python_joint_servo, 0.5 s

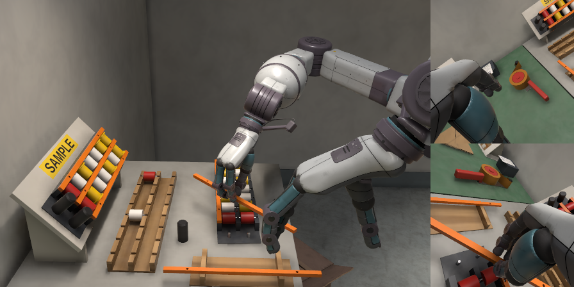R joints 135 55 -100 125 76 -50 31, 647 -80 115, 4 3 -100, 69 72 5, 7, tips 22 44 153, 34 72 155, 9 72 155. L joints 91 83 -16 130 88 -99 42, 520 398 334, 0 0 -100, -100 0 0, 119, tips 22 14 152, 30 -130 154, 6 -130 154. Torso joints 348. Base. Camera 654 929 726, 4 -91 -42, -100 -4 0
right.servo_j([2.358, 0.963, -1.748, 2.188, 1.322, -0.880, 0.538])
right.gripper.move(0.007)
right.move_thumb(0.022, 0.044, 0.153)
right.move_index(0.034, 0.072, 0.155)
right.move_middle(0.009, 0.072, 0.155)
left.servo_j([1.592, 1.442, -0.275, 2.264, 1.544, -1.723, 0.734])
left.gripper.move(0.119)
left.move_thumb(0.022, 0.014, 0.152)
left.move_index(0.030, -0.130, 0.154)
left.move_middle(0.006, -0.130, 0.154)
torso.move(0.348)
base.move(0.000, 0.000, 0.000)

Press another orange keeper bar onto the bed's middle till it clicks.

right.servo_j([2.391, 1.161, -1.771, 2.291, 1.080, -1.135, 0.988])
right.gripper.move(0.000)
right.move_thumb(0.023, 0.060, 0.148)
right.move_index(0.033, 0.065, 0.153)
right.move_middle(0.008, 0.064, 0.152)
left.servo_j([1.594, 1.438, -0.276, 2.264, 1.542, -1.728, 0.733])
